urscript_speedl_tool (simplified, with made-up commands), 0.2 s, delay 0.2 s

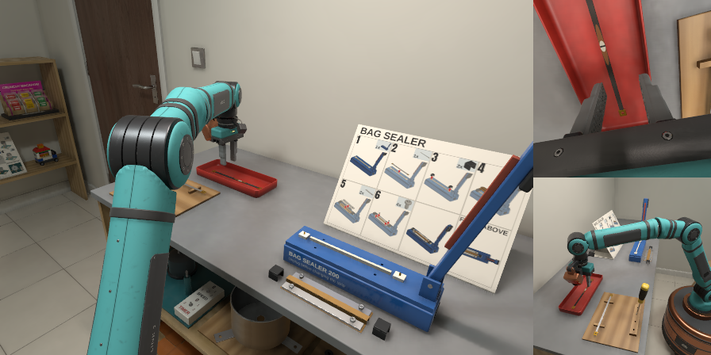R -124 432 1069, 0 100 0, -61 0 -79, 40. Base. Camera 518, 1 42 91, 100 -2 0

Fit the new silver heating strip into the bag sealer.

speedl(in_tool([-0.140, 0.201, -0.001, 0.01, 0.02, -0.03]), a=5)
rq_move(163)
set_base([0.000, 0.000, 0.00])
